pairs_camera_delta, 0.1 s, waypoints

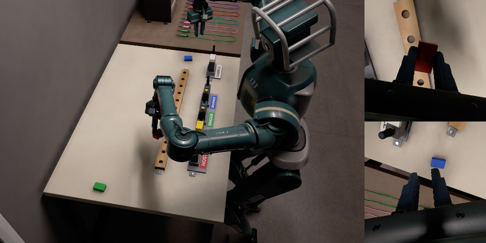R 81 -425 1637, 0 66 75, -91 31 -28, 19. L -94 43 1339, -12 85 51, -83 -37 41, 25. Base. Camera 1995, 1 -66 -75

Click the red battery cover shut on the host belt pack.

R: position x=-1 y=+0 z=+0 rotation rx=+0.2 ry=-0.4 rz=+0.3 | L: position x=+70 y=+17 z=-41 rotation rx=-1.9 ry=-10.8 rz=-15.4 grip=-24 | base forward=+0 left=+0 turn_left=+0.0
